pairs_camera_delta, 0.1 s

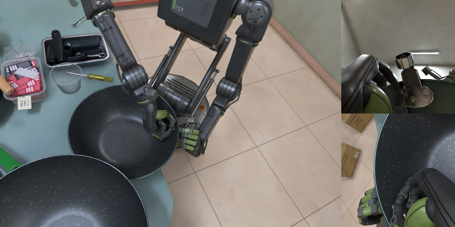R 8 55 768, 79 33 52, -45 89 11, 0, tips 17 40 106, 19 51 107, 6 44 67, -10 41 60, -21 40 54. L 16 57 767, -78 -31 -55, -60 13 79, 0, tips 18 -35 106, 19 -56 107, 6 -45 64, -10 -42 57, -22 -42 52. Camera 750, 16 -53 -83

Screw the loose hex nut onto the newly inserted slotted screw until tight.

R: position x=+0 y=+0 z=+0 thumb thumb_x=+0 thumb_y=-5 thumb_z=+1 index index_x=-1 index_y=+8 index_z=+0 middle middle_x=+0 middle_y=+1 middle_z=+4 ring ring_x=+0 ring_y=+0 ring_z=+4 little little_x=+1 little_y=-2 little_z=+3 | L: position x=+0 y=+0 z=+0 rotation rx=+0.0 ry=+0.1 rz=+0.0 grip=-1 thumb thumb_x=+1 thumb_y=-2 thumb_z=-1 index index_x=+0 index_y=+3 index_z=-2 middle middle_x=+0 middle_y=+0 middle_z=+1 ring ring_x=+0 ring_y=+0 ring_z=+0 little little_x=+0 little_y=+0 little_z=+0
